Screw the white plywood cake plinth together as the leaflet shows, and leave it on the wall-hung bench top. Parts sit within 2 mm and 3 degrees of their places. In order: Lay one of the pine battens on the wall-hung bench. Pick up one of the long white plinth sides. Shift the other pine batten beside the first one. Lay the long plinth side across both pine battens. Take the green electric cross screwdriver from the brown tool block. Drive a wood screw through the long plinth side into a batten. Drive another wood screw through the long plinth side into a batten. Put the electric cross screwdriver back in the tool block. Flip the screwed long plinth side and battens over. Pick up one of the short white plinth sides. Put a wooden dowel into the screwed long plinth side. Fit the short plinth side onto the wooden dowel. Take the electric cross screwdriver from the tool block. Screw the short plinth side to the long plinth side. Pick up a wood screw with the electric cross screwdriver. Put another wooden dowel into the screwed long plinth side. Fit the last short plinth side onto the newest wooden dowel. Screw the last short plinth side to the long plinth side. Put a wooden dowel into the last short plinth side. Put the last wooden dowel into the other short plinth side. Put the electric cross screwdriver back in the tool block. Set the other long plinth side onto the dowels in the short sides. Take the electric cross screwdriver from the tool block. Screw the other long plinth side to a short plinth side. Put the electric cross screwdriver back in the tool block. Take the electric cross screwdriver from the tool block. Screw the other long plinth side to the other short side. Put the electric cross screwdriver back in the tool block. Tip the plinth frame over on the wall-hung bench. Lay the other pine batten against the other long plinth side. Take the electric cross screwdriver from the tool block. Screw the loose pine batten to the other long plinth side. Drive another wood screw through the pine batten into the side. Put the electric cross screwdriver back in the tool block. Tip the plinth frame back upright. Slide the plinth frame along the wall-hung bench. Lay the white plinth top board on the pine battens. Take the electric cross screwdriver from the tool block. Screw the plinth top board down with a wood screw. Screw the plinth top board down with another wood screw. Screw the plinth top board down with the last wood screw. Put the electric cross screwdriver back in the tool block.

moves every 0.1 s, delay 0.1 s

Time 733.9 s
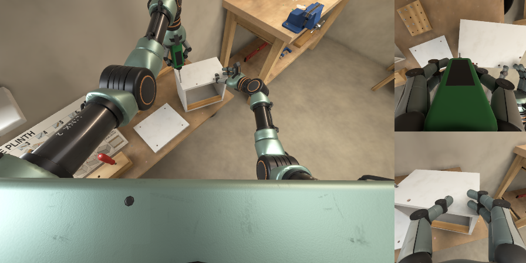C565 R529650400451540577584500554026t500478646i512520646m488521646e557620277 L479623392501600502592498538035t500526644i512473646m488475646e461575315

hold
hold
R499500503 L499519498
R499497503 L498509497
R499493503 L498495497500503500500
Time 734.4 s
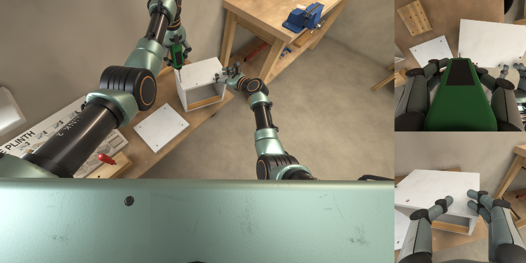C565 R529650400451541577584500554026t500478646i512520646m488521646e557620276 L479623392501600502593498538035t500526644i512474646m488475646e461575315

R499489500 L496482497501502499500
R499484497 L483481496506499498500
R499482495501500500500 L468490493511497496500
R499483495502500501500 L457504488512500494500
